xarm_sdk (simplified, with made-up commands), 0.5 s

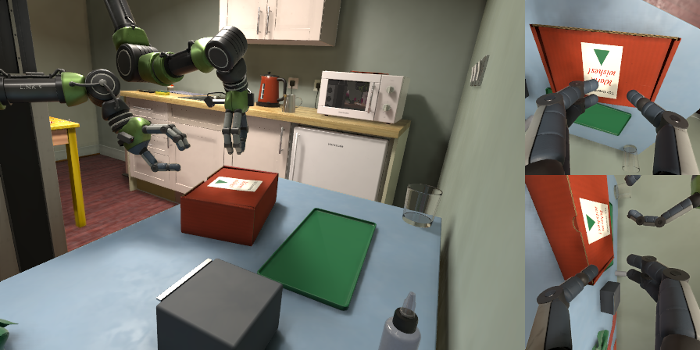R 474 -58 159, 95 -2 -31, 31 -1 95, 40, tips 0 -29 146, 12 28 147, -12 28 147. L 595 35 176, 10 -11 -99, 4 99 -11, 39, tips 0 29 145, 12 -27 147, -12 -27 146. Base. Camera 807 -713 358, -18 93 -31, 97 21 7
right.set_servo_cartesian([474.1, -57.8, 158.5, 108.1, 0.0, 88.7])
right.set_gripper_position(267)
right.move_thumb(0.0, -28.9, 145.7)
right.move_index(11.5, 27.9, 146.6)
right.move_middle(-11.5, 27.7, 146.6)
left.set_servo_cartesian([595.0, 34.5, 175.6, -173.6, 6.0, 178.4])
left.set_gripper_position(262)
left.move_thumb(0.0, 28.8, 145.5)
left.move_index(11.5, -27.3, 146.8)
left.move_middle(-11.5, -27.1, 146.4)
base.move(0.0, 0.0, 0.0)

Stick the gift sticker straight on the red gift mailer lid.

right.set_servo_cartesian([474.4, -57.5, 158.3, 108.1, 0.1, 88.6])
right.set_gripper_position(268)
right.move_thumb(0.0, -29.2, 145.6)
right.move_index(11.5, 27.9, 147.1)
right.move_middle(-11.5, 28.1, 147.2)
left.set_servo_cartesian([603.9, 58.7, 205.0, -173.4, 10.0, 178.4])
left.set_gripper_position(266)
left.move_thumb(0.0, 29.2, 145.4)
left.move_index(11.5, -27.7, 146.7)
left.move_middle(-11.5, -27.6, 146.4)
base.move(0.1, 0.0, 0.0)
